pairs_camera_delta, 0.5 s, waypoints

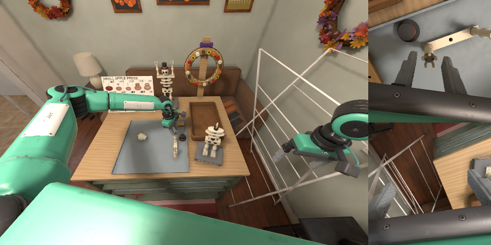R 380 136 422, 0 68 73, -98 -14 13, 110. L -60 54 779, 19 73 66, -45 66 -60, 38. Base. Head 11 47. Camera 747, 0 -68 -73

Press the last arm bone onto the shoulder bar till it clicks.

R: position x=+0 y=+0 z=+0 | L: position x=+1 y=-10 z=-10 rotation rx=+5.5 ry=-8.1 rz=+7.5 | base forward=+0 left=+0 turn_left=+0.0 | head pan=-0.1 tilt=+0.0
